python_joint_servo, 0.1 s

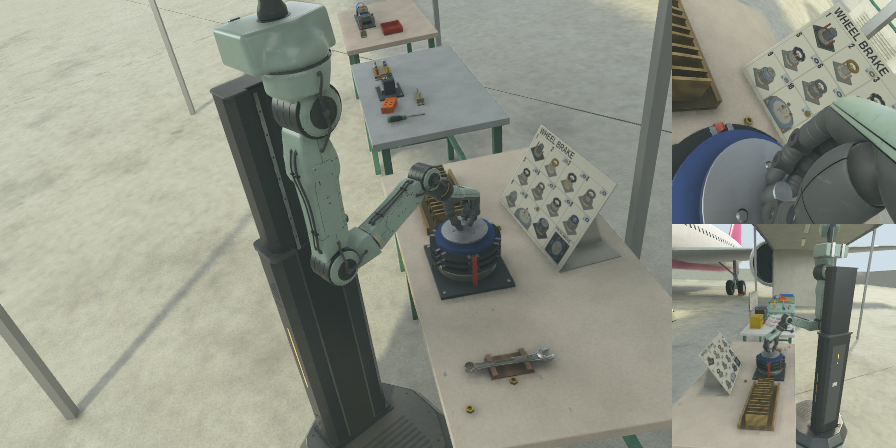R joints -93 -9 118 -6 -70 -2, 63 442 173, 11 4 -99, -5 100 3, 14, tips 20 40 148, 32 72 150, 9 73 150, -13 52 68. Torso joints 836. Base. Camera 1032 -504 1156, -73 39 -56, 57 80 -19
arm.servo_j([-1.628, -0.150, 2.059, -0.102, -1.228, -0.030])
arm.gripper.move(0.014)
arm.move_thumb(0.020, 0.040, 0.148)
arm.move_index(0.032, 0.072, 0.150)
arm.move_middle(0.009, 0.073, 0.150)
arm.move_ring(-0.013, 0.052, 0.068)
torso.move(0.836)
base.move(0.000, 0.000, 0.000)

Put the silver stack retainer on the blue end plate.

arm.servo_j([-1.632, -0.154, 2.058, -0.105, -1.220, -0.026])
arm.gripper.move(0.000)
arm.move_thumb(0.023, 0.071, 0.136)
arm.move_index(0.028, 0.055, 0.144)
arm.move_middle(0.007, 0.057, 0.142)
arm.move_ring(-0.013, 0.051, 0.068)
base.move(0.000, 0.000, 0.001)
